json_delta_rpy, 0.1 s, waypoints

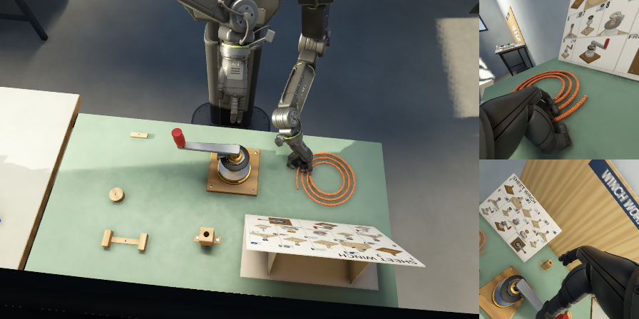R 385 42 1153, 0 -7 -100, 99 10 -1, 81, tips 13 -10 103, 20 89 104, 6 89 105, -8 33 56, -18 32 51. L 392 269 780, 44 -12 -89, -29 -96 -1, 9, tips 14 -24 90, 15 -54 90, 6 -37 62, -8 -34 55, -18 -33 50. Camera 840 64 1819, -41 0 -91, -9 100 4

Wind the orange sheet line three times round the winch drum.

{"right": {"position": {"x": 0.8, "y": 1.0, "z": -0.7}, "rotation": {"roll": -0.1, "pitch": 0.0, "yaw": 0.0}, "thumb": {"thumb_x": 0.0, "thumb_y": 2.5, "thumb_z": 0.6}, "index": {"index_x": 0.0, "index_y": -2.5, "index_z": 0.6}, "middle": {"middle_x": 0.0, "middle_y": -2.9, "middle_z": 0.0}, "ring": {"ring_x": 0.0, "ring_y": -0.1, "ring_z": -0.2}, "little": {"little_x": 0.2, "little_y": 0.0, "little_z": -0.1}}, "left": {"position": {"x": -0.4, "y": -0.5, "z": -4.3}, "rotation": {"roll": -0.5, "pitch": 0.2, "yaw": 0.1}, "thumb": {"thumb_x": 0.0, "thumb_y": -2.4, "thumb_z": 0.0}, "index": {"index_x": -1.5, "index_y": 0.6, "index_z": 2.6}, "middle": {"middle_x": 0.0, "middle_y": 0.0, "middle_z": -0.5}, "ring": {"ring_x": 0.5, "ring_y": 0.1, "ring_z": -0.1}, "little": {"little_x": -0.5, "little_y": 0.0, "little_z": 0.1}}}
